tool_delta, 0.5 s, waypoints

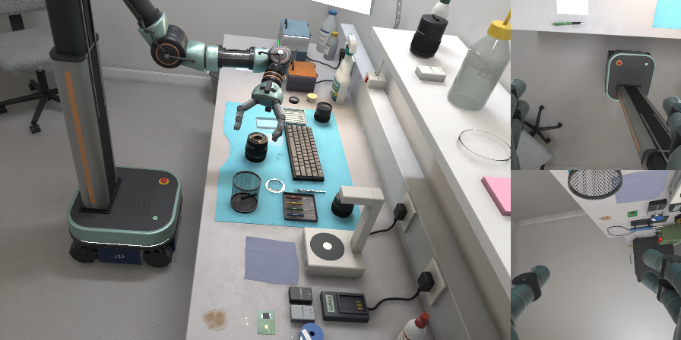R 79 661 938, -22 47 -85, 97 0 -25, 90, tips 0 -54 145, 12 53 147, -12 53 147. L -114 387 1676, 0 100 0, 0 0 -100, 126, tips 0 75 145, 12 -74 147, -12 -74 147. Camera 892, 7 65 76, 99 -11 0

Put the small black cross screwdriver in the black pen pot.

done
